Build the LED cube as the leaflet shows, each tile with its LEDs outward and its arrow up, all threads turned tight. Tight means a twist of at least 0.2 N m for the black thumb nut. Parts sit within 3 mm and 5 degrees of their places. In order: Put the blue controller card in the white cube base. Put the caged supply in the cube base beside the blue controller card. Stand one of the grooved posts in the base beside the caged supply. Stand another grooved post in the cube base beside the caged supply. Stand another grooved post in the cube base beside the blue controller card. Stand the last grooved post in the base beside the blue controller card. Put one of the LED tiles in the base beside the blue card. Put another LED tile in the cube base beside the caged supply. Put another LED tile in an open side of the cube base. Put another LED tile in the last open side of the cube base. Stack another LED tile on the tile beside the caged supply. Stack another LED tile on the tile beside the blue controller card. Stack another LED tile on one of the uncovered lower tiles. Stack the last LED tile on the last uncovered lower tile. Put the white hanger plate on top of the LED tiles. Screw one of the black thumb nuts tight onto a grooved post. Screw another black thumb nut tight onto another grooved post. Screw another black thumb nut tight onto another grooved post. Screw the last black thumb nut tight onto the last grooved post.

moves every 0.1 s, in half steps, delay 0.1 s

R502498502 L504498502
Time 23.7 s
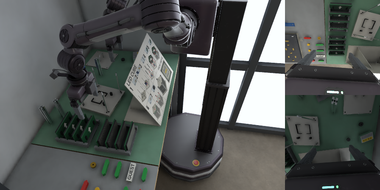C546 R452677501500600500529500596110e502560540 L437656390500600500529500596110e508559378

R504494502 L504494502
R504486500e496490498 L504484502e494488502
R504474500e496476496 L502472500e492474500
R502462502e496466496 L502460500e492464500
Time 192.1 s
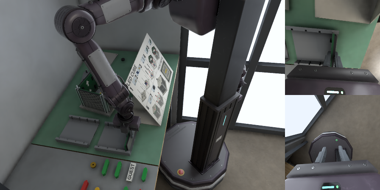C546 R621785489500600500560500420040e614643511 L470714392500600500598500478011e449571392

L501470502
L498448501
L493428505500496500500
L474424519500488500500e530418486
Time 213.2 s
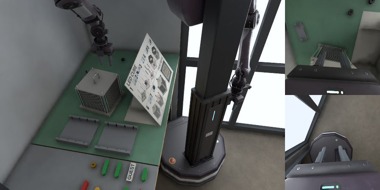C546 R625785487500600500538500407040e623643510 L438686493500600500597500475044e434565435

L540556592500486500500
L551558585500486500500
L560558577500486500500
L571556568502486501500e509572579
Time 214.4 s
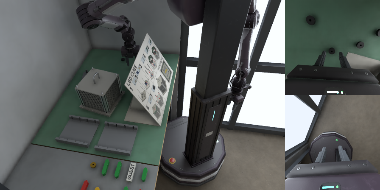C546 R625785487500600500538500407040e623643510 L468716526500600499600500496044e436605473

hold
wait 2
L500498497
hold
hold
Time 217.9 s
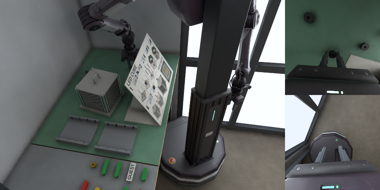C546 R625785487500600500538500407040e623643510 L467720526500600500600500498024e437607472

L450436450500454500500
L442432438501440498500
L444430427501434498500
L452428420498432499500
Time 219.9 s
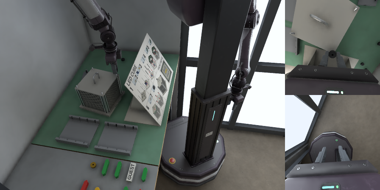C546 R625785487500600500538500407040e623643511 L452681471500600500503500600024e441550428

L503504500
L501506498
L503508500
L503508500
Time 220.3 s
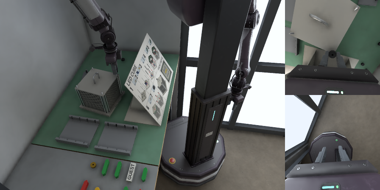C546 R625785487500600500538500407040e623643511 L452682470500600500503500600024e441550428

L503508500
L503508500
L503508500
L501508498
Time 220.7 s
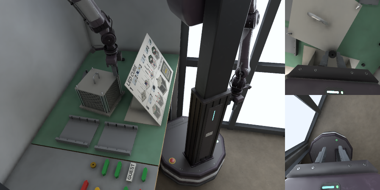C546 R625785487500600500538500407040e623643511 L452684471500600500503500600024e440552429

L501506498
L503498500
hold
hold
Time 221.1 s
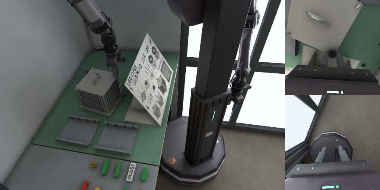C546 R625785487500600500538500407040e623643511 L452685471500600500504500600024e439553430

hold
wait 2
L501498498500546500500
L501498498499592502500
L501498498499606502500
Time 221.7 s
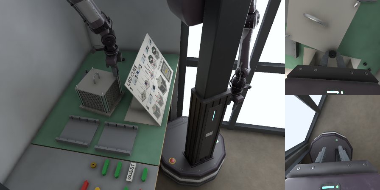C546 R625785487500600500538500407040e623643511 L452685471500600500509500600024e439553430

L501498498500608500500
L501498498499608502500
L501498498499608502500
L501498498499608502500
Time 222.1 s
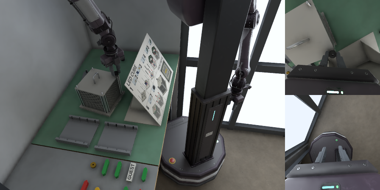C546 R625785487500600500538500407040e623643511 L452685470500600500584500554024e438552432

L501498498499608502500
L501498498499608502500
L501498498499608502500e499500502
L503498500500608500500
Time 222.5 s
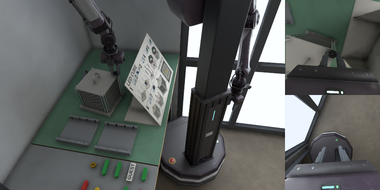C546 R625785487500600500538500407040e623643511 L451685470500600500597500474024e438551434

L503498500500608500500
L503498500500610500500
L503500500500608500500
L503500500499608502500
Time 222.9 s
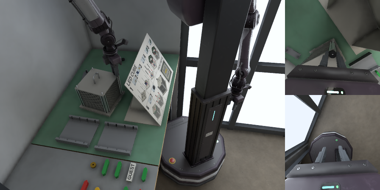C546 R625785487500600500538500407040e623643510 L451685471500600500545500411024e437550434

L503500500500608500500
L504500498500608500500
L504500498500608500500
L504500498500608500500e500500500
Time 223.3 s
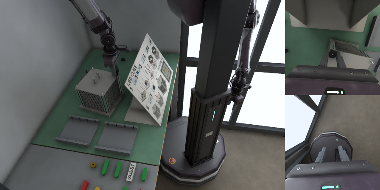C546 R625785487500600500538500407040e623643510 L451685471500600500465500406024e437550436

L504500498500608500500
L504500498500608500500
L503500497500610500500
L503500497500610500500
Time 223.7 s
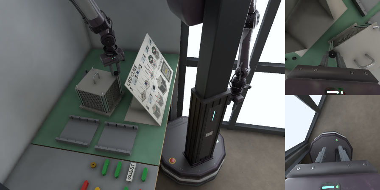C546 R625785487500600500538500407040e623643510 L451685471500600500407500463024e436549437

L503500497499608502500
L503500497499608502500
L503500497500608500500
L501500496500608500500
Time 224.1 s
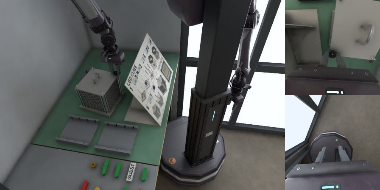C546 R625785487500600500538500407040e623643510 L452685471500600500410500544024e436549439

L500500497500600500500
L500500497500562500500
hold
L500500497499504502500
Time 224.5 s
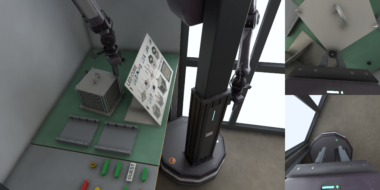C546 R625785487500600500538500407040e623643510 L452685471500600500458500591024e435548441

hold
hold
L500500497500498500510
L500500497500498500509
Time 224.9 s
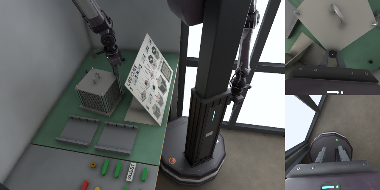C546 R625785487500600500538500407040e623643510 L452685471500600500460500592024e435548441

hold
hold
L503498500500492500500
L504498501500454500500
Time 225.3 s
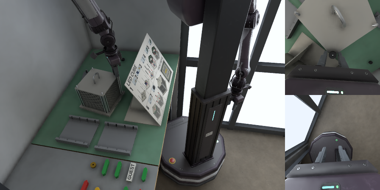C546 R625785487500600500538500407040e623643510 L451685470500600500459500591033e435548441

L504498501500414500500
L503498500500396500500
L501498498500392500500e504506485
L502498501500392500500
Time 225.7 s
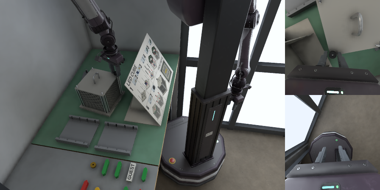C546 R625785487500600500538500407040e623643510 L452685470500600500418500557033e435548440

L502500501500394500500
L503500500499394502500
L503498500499392502500
L503498500500392500500
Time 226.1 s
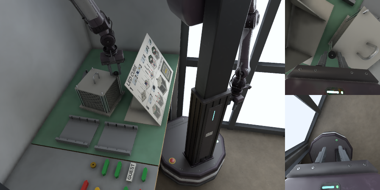C546 R625785487500600500538500407040e623643510 L451685470500600500402500478033e436549438

L503498500500392500500
L503498500500394500500
L504498498500394500500
L501498498500392500500
